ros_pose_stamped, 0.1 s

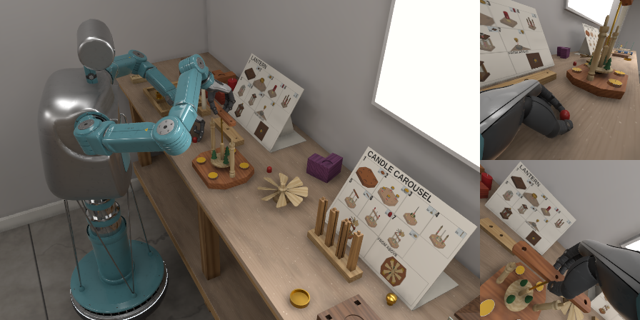R 512 -122 278, 0 -2 -100, 97 25 0, 23, tips 15 27 124, 24 66 125, 7 66 125. L 434 110 13, -18 -68 -71, -97 26 -1, 10, tips 17 -29 124, 16 -63 126, 7 -45 63. Base. Camera 270 -1520 1084, 18 79 -59, 98 -22 0
right_pose: {position: {x: 0.5119, y: -0.1224, z: 0.2781}, orientation: {x: 0.611, y: 0.791, z: -0.006, w: 0.007}}
right_gripper: {position: 0.0232}
right_thumb: {thumb_x: 0.0152, thumb_y: 0.0273, thumb_z: 0.1242}
right_index: {index_x: 0.0235, index_y: 0.0656, index_z: 0.1250}
right_middle: {middle_x: 0.0069, middle_y: 0.0655, middle_z: 0.1247}
left_pose: {position: {x: 0.4343, y: 0.1096, z: 0.0126}, orientation: {x: 0.560, y: -0.734, z: 0.235, w: 0.303}}
left_gripper: {position: 0.0099}
left_thumb: {thumb_x: 0.0172, thumb_y: -0.0287, thumb_z: 0.1243}
left_index: {index_x: 0.0165, index_y: -0.0627, index_z: 0.1255}
left_middle: {middle_x: 0.0068, middle_y: -0.0445, middle_z: 0.0628}
base: {forward: 0.0000, left: 0.0000, turn_left: 0.000}

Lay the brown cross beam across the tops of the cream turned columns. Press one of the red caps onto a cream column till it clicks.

right_pose: {position: {x: 0.5120, y: -0.1223, z: 0.2784}, orientation: {x: 0.611, y: 0.791, z: -0.006, w: 0.007}}
right_gripper: {position: 0.0084}
right_thumb: {thumb_x: 0.0163, thumb_y: 0.0406, thumb_z: 0.1210}
right_index: {index_x: 0.0229, index_y: 0.0598, index_z: 0.1238}
right_middle: {middle_x: 0.0059, middle_y: 0.0593, middle_z: 0.1224}
left_pose: {position: {x: 0.4342, y: 0.1100, z: 0.0116}, orientation: {x: 0.561, y: -0.734, z: 0.234, w: 0.303}}
left_gripper: {position: 0.0271}
left_thumb: {thumb_x: 0.0152, thumb_y: -0.0161, thumb_z: 0.1243}
left_index: {index_x: 0.0155, index_y: -0.0765, index_z: 0.1255}
left_middle: {middle_x: 0.0068, middle_y: -0.0435, middle_z: 0.0688}
